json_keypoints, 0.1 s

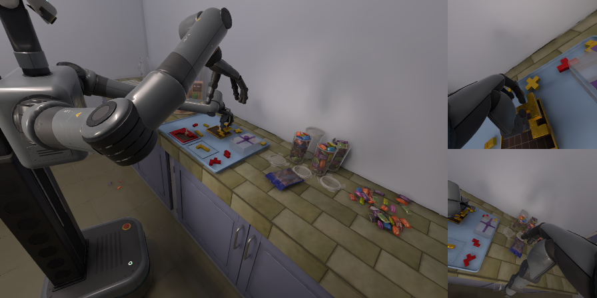R 566 -205 1119, 1 0 -100, 100 0 1, 96, tips 17 -11 123, 29 104 124, 6 105 125, -18 105 121. L 782 154 808, -1 1 -100, -89 -46 0, 4, tips 17 -31 108, 25 -58 110, 6 -45 64, -14 -42 57. Base. Camera 257 -792 1345, 41 74 -54, 90 -44 8
{"right": {"points": [565.3, -205.1, 1239.0, 508.3, -205.0, 1118.5, 624.3, -204.9, 1119.5], "thumb": [16.9, -11.0, 122.5], "index": [28.9, 104.1, 124.1], "middle": [5.6, 104.8, 124.6], "ring": [-17.8, 104.7, 121.1]}, "left": {"points": [782.8, 152.9, 927.9, 771.4, 148.6, 807.9, 792.6, 159.7, 807.9], "thumb": [16.8, -30.9, 108.1], "index": [24.9, -57.7, 109.7], "middle": [5.6, -45.1, 63.5], "ring": [-13.5, -42.5, 56.6]}, "base": [0.0, 0.0, 0.000]}

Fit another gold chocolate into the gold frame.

{"right": {"points": [565.3, -205.1, 1239.0, 508.4, -204.9, 1118.5, 624.4, -204.8, 1119.5], "thumb": [17.0, -11.3, 123.3], "index": [28.9, 104.0, 124.2], "middle": [5.6, 104.3, 125.1], "ring": [-18.0, 104.8, 121.1]}, "left": {"points": [782.8, 153.9, 925.6, 773.2, 150.4, 805.7, 790.9, 159.7, 805.6], "thumb": [18.5, -37.9, 105.0], "index": [23.9, -51.2, 106.3], "middle": [5.6, -45.1, 63.4], "ring": [-13.4, -42.5, 56.5]}}
